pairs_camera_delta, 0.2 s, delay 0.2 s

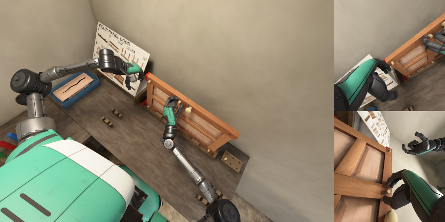R 60 -41 772, 63 -63 45, -68 -73 -8, 30, tips 15 25 124, 25 70 125, 6 72 125, -10 41 60, -22 40 54. L -157 -137 729, -12 50 86, -60 65 -46, 60, tips 15 -9 124, 24 -85 125, 6 -84 125, -10 -40 66, -21 -39 60. Base. Camera 964, 12 -49 -87

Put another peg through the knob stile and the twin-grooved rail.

R: position x=-2 y=+2 z=-1 grip=+5 thumb thumb_x=+0 thumb_y=-1 thumb_z=+0 index index_x=-2 index_y=+7 index_z=+0 middle middle_x=+0 middle_y=+0 middle_z=+0 ring ring_x=+0 ring_y=-2 ring_z=+4 little little_x=+1 little_y=-1 little_z=+4 | L: position x=+0 y=+0 z=+0 grip=+1 thumb thumb_x=+0 thumb_y=+0 thumb_z=+0 index index_x=+0 index_y=+0 index_z=+0 middle middle_x=+0 middle_y=+0 middle_z=+0 ring ring_x=+0 ring_y=+0 ring_z=+0 little little_x=+0 little_y=+0 little_z=+0 | base forward=+0 left=+0 turn_left=+0.0
